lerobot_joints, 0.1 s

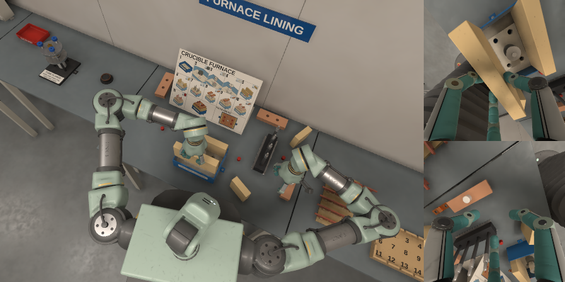R joints 84 69 -83 130 -128 113 98, 365 -319 940, -1 0 -100, -27 96 0, 60, tips 0 -38 147, 33 19 147, -33 19 146. L joints 99 23 -97 120 -115 100 50, 389 56 966, 0 0 -100, 97 -26 0, 35, tips 0 26 147, 20 -14 147, -20 -14 146. Torso joints 358. Base. Camera -28 -37 1953, 45 3 -89, 19 -98 6
{"right_j1.pos": 83.7, "right_j2.pos": 68.6, "right_j3.pos": -83.0, "right_j4.pos": 129.6, "right_j5.pos": -128.0, "right_j6.pos": 112.9, "right_j7.pos": 98.3, "right_grip.pos": 42, "right_thumb_x.pos": 0.0, "right_thumb_y.pos": -37.8, "right_thumb_z.pos": 146.6, "right_index_x.pos": 33.0, "right_index_y.pos": 19.1, "right_index_z.pos": 146.6, "right_middle_x.pos": -33.0, "right_middle_y.pos": 18.9, "right_middle_z.pos": 146.3, "left_j1.pos": 99.4, "left_j2.pos": 23.4, "left_j3.pos": -96.9, "left_j4.pos": 120.2, "left_j5.pos": -115.2, "left_j6.pos": 100.0, "left_j7.pos": 50.0, "left_grip.pos": 24, "left_thumb_x.pos": 0.0, "left_thumb_y.pos": 26.4, "left_thumb_z.pos": 146.6, "left_index_x.pos": 20.5, "left_index_y.pos": -14.0, "left_index_z.pos": 146.6, "left_middle_x.pos": -20.5, "left_middle_y.pos": -13.8, "left_middle_z.pos": 145.9, "t1.pos": 357.7, "forward.pos": 0.0, "left.pos": 0.0, "turn_left.pos": 0.0}

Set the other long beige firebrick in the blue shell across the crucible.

{"right_j1.pos": 83.7, "right_j2.pos": 68.6, "right_j3.pos": -83.0, "right_j4.pos": 129.6, "right_j5.pos": -128.0, "right_j6.pos": 112.9, "right_j7.pos": 98.3, "right_grip.pos": 43, "right_thumb_x.pos": 0.0, "right_thumb_y.pos": -37.8, "right_thumb_z.pos": 146.5, "right_index_x.pos": 33.5, "right_index_y.pos": 19.1, "right_index_z.pos": 146.6, "right_middle_x.pos": -33.2, "right_middle_y.pos": 18.9, "right_middle_z.pos": 146.3, "left_j1.pos": 97.8, "left_j2.pos": 23.8, "left_j3.pos": -97.8, "left_j4.pos": 121.6, "left_j5.pos": -117.1, "left_j6.pos": 99.0, "left_j7.pos": 51.9, "left_grip.pos": 14, "left_thumb_x.pos": 0.0, "left_thumb_y.pos": 7.4, "left_thumb_z.pos": 138.0, "left_index_x.pos": 14.0, "left_index_y.pos": -1.4, "left_index_z.pos": 141.8, "left_middle_x.pos": -14.4, "left_middle_y.pos": -1.4, "left_middle_z.pos": 141.1, "t1.pos": 357.8, "forward.pos": 0.0, "left.pos": -0.1, "turn_left.pos": 0.0}
